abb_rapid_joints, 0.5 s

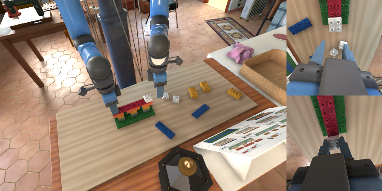R joints -3 0 109 0 -109 -84, 430 -199 906, 0 0 -100, 100 -5 0, 30. L joints -29 11 99 0 -110 -77, 444 12 925, 0 0 -100, -96 28 0, 48. Torso joints 762. Base. Camera 857 -210 1432, -62 22 -75, 41 91 -7
T_ROB_R: MoveAbsJ [-2.7,0.1,108.6,0.0,-108.7,-84.5], vmax, fine, tool0;
T_ROB_R: g_MoveTo 30.3;
T_ROB_L: MoveAbsJ [-29.2,11.0,98.7,-0.1,-109.6,-76.9], vmax, fine, tool0;
T_ROB_L: g_MoveTo 48.3;
Set_torso [761.7];
Set_base [0.0,0.0,0.0];

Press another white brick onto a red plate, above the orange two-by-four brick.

T_ROB_R: g_MoveTo 0.2;
T_ROB_L: MoveAbsJ [-18.8,6.2,96.3,-0.2,-102.4,-106.8], vmax, fine, tool0;
Set_base [-0.1,0.0,0.0];
